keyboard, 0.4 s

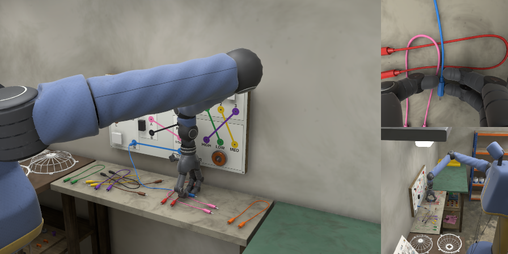R -11 704 1372, 0 100 0, 55 0 84, 7, tips 0 -21 157, 15 6 160, -15 11 160. Base. Camera 1526, 0 29 96, 100 1 0

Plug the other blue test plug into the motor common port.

> a3 r11 s4 x7 thumb 0 6 -2 index 0 0 -2 middle 0 -6 -2
